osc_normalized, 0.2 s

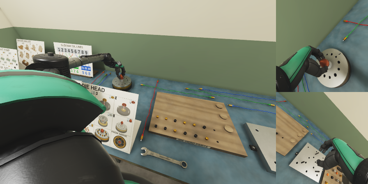R 602 -300 307, 1 0 -100, 87 50 1, 31, tips 15 23 124, 24 70 125, 6 70 125, -10 40 66, -21 39 60. L 488 657 101, -1 1 -100, -98 -19 1, 25, tips 19 -27 124, 24 -69 125, 5 -67 125, -10 -42 56, -22 -42 51. Base. Head 43 40. Camera 72 60 557, 54 52 -66, 69 -73 -2

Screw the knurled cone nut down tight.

[0.000, 0.000, 0.000, 0.000, 0.000, 0.000, 0.35, 0.000, 0.000, 0.000, 0.000, 0.000, 0.000, 0.000, 0.000, 0.000, 0.000, 0.000, 0.000, 0.000, 0.000, 0.000, 0.008, 0.001, 0.001, -0.006, -0.003, -0.215, 0.77, 0.000, 0.000, 0.000, 0.000, 0.000, 0.000, 0.000, 0.000, 0.000, 0.000, 0.000, 0.000, 0.000, 0.000, 0.000, 0.000, 0.000, 0.000, 0.000, 0.000]
